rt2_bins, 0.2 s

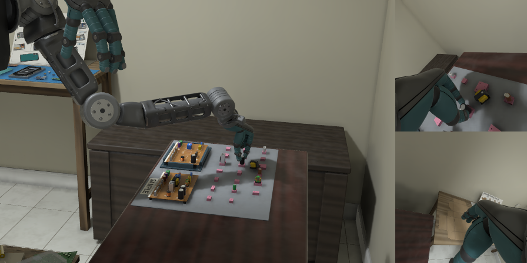R 632 -71 507, 0 0 -100, 100 0 0, 96, tips 15 -12 123, 21 106 124, 4 106 125, -13 107 122. L 400 732 31, 1 0 -100, -6 -100 0, 5, tips 15 -31 124, 16 -58 126, 6 -43 74, -10 -40 66. Base. Camera 1262 -611 682, -58 74 -34, 78 62 2

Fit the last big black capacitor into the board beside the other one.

0 128 128 128 128 128 128 0 128 128 128 128 128 128 128 128 128 128 128 128 128 129 131 128 128 128 255 128 125 127 129 130 127 128 128 127 128 128 127 128 128 128
